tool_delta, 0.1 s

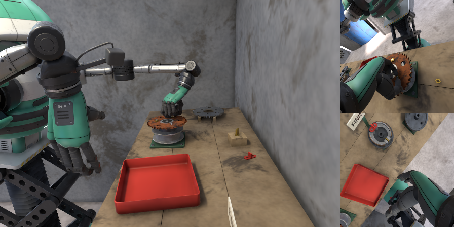R -168 204 454, 6 67 74, -6 74 -66, 96, tips 15 -12 123, 21 106 124, 4 106 125, -13 107 122, -28 104 102. L -13 339 946, 1 100 0, 88 -1 47, 2, tips 17 -34 107, 19 -58 108, 6 -43 74, -10 -40 66, -21 -39 60. Base. Camera 1249, -2 32 95, 100 7 0

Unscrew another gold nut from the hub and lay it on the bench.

R500500500t500500500i500500500r500500500l500500500 L500500500500500482501t500501499i500501499m500500500r500500500l500500500 B500500500
